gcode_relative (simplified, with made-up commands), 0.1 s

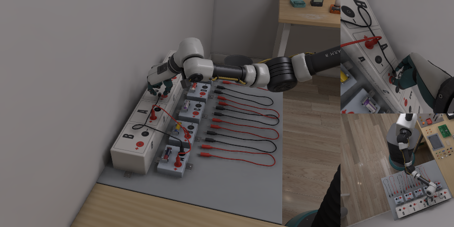R 517 -656 927, -19 -29 -94, 84 -54 0, 12, tips 15 28 124, 15 65 125, 6 44 74, -10 40 66, -21 39 60. Base. Camera 981 147 1576, -42 -66 -63, -84 54 -2

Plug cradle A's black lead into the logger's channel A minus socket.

G91 G1 X0.6 Y-0.5 Z-1.4 A0.0 B0.0 C0.0 S7.4
M100 (thumb) 0.1 4.9 0.0
M100 (index) 0.1 -4.8 0.0
